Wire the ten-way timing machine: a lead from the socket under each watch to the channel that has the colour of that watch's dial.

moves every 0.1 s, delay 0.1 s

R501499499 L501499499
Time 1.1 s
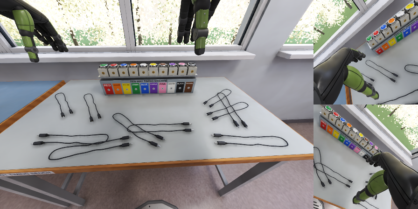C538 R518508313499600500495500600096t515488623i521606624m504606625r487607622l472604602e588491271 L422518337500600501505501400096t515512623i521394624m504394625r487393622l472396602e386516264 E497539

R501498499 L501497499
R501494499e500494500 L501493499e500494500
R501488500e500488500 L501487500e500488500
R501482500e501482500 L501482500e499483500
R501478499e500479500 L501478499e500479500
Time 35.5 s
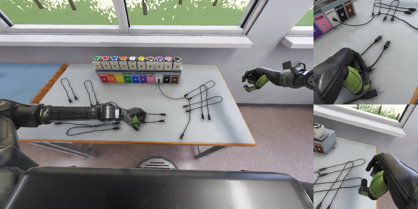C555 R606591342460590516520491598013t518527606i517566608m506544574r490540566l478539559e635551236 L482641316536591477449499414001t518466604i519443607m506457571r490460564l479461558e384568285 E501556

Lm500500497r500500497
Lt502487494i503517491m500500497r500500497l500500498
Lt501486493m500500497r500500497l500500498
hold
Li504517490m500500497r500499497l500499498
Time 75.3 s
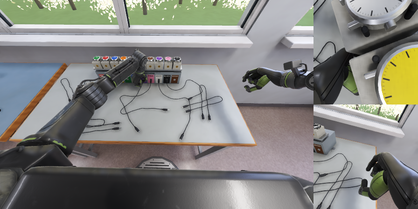C555 R606591342460590517520491597013t517527606i517567608m507543574r490540566l479539559e635552235 L479632388546585525586450509001t517465606i520444608m506455562r490457556l478458551e439578313 E501556

L500499504499498500500
L500498505499498500500t503481489i504519487m500499500
L500499505499498500500t504479488i505521485m500500499
L500499505499498500500t505477486i506523483
L500498505499498500500t506476484i506524481
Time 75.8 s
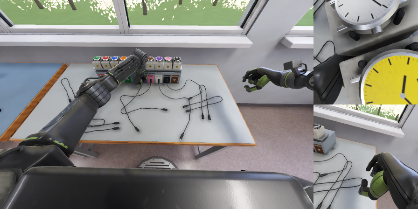C555 R606591342460590517520491597013t517527606i517567608m507543574r490540566l479539559e635552235 L479632390546586524586451513000t515464605i519443608m506455562r490457556l478458551e443576314 E501556

L500498505
L500498504
L500498504t506477485
L499498504
L499498504
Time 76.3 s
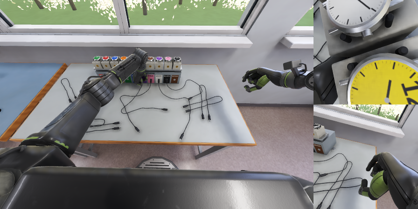C555 R606591342460590517520491597013t517527606i517567608m507543574r490540566l479539559e635552236 L480632391545586524586451515000t515463604i518443608m506455562r490457556l478458551e446574315 E501556

hold
L499498505
hold
hold
R497499499500498500500t500494500i499506500 L500499500t505482489i504519487
R495499498500495500500t499486506i498517508 L499499496t502494497i502508497
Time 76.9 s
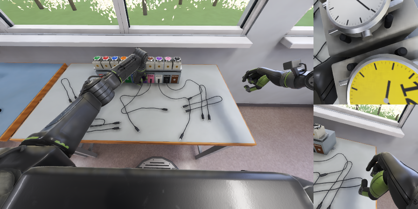C555 R606591342460590517520490597013t517527606i517567608m507543574r490540566l479539559e635552236 L479632392545586524586451515000t514463604i518443608m506455562r490457556l478458551e447574315 E501556

R492500495499491500500t497484509i498515508 Lt500501500i500499500
R489500491499488500500t498488508i499511507 L500498497t499503501i499497500
R487500488499485500500t498494504 L498495494500501500500t499505501i499496500
R486501487499482500500t500498502 L495490490501503500500t500502500i499498499m500501503r500501502l500501501
R485502487499481500500t500499501 L491481486502506501500t501506500i499494499m500501505r500500503
